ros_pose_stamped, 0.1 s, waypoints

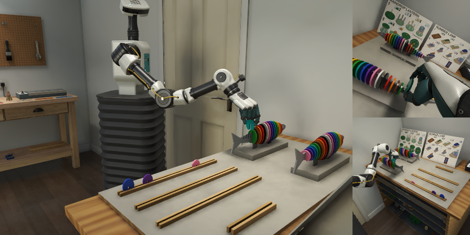R 666 -346 162, 16 16 -98, 80 -60 3, 23, tips 15 20 124, 15 72 125, 7 45 63, -10 43 56, -22 42 51. Base. Camera 653 -1526 439, -25 94 -22, 97 26 -1
pose: {position: {x: 0.6658, y: -0.3464, z: 0.1619}, orientation: {x: -0.887, y: -0.447, z: -0.106, w: 0.035}}
gripper: {position: 0.0233}
thumb: {thumb_x: 0.0151, thumb_y: 0.0200, thumb_z: 0.1244}
index: {index_x: 0.0149, index_y: 0.0720, index_z: 0.1253}
middle: {middle_x: 0.0065, middle_y: 0.0446, middle_z: 0.0629}
ring: {ring_x: -0.0099, ring_y: 0.0432, ring_z: 0.0557}
little: {little_x: -0.0218, little_y: 0.0421, little_z: 0.0505}
base: {forward: 0.0000, left: 0.0000, turn_left: 0.000}

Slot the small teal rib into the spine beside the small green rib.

pose: {position: {x: 0.6667, y: -0.3459, z: 0.1377}, orientation: {x: -0.886, y: -0.451, z: -0.106, w: 0.033}}
gripper: {position: 0.0090}
thumb: {thumb_x: 0.0161, thumb_y: 0.0330, thumb_z: 0.1214}
index: {index_x: 0.0164, index_y: 0.0598, index_z: 0.1227}
middle: {middle_x: 0.0065, middle_y: 0.0446, middle_z: 0.0628}
ring: {ring_x: -0.0102, ring_y: 0.0426, ring_z: 0.0559}
little: {little_x: -0.0214, little_y: 0.0421, little_z: 0.0504}
base: {forward: 0.0007, left: -0.0005, turn_left: 0.000}
